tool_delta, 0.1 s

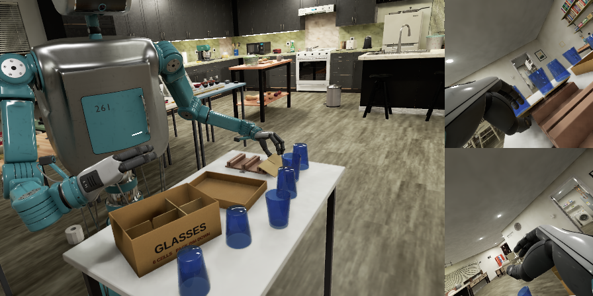R -190 216 607, 61 0 79, 72 -42 -56, 30, tips 15 25 125, 21 69 125, 4 69 125. L 185 461 1167, 31 73 -60, -53 66 53, 30, tips 15 -24 124, 21 -69 125, 4 -69 125. Base. Camera 498, -3 33 94, 100 8 0

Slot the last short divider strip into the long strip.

Rt500501499i500500500m500500501 L500501500500500500492t500496500i500504500m500505500 B500500500
